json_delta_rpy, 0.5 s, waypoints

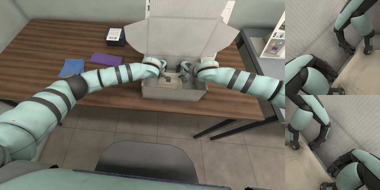R 564 -144 33, 12 16 -98, 94 29 16, 22, tips 13 22 104, 18 57 105, 3 57 105. L 562 -57 33, 11 -16 -98, -94 30 -16, 22, tips 13 -22 104, 18 -57 105, 4 -57 105. Base. Head 6 54. Camera 131 6 566, 47 6 -88, 10 -100 -1

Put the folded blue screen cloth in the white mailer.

{"right": {"position": {"x": -40.3, "y": 1.7, "z": 109.8}, "rotation": {"roll": -1.1, "pitch": 5.8, "yaw": 0.2}, "thumb": {"thumb_x": -0.1, "thumb_y": 0.1, "thumb_z": 0.0}, "index": {"index_x": 0.0, "index_y": 0.8, "index_z": 0.1}, "middle": {"middle_x": 0.0, "middle_y": -0.1, "middle_z": 0.0}}, "left": {"position": {"x": -38.6, "y": 0.3, "z": 109.1}, "rotation": {"roll": 2.3, "pitch": 5.6, "yaw": 0.2}, "thumb": {"thumb_x": 0.4, "thumb_y": 0.5, "thumb_z": -0.3}, "index": {"index_x": 0.0, "index_y": 0.1, "index_z": 0.0}, "middle": {"middle_x": 0.1, "middle_y": 0.0, "middle_z": -0.4}}}
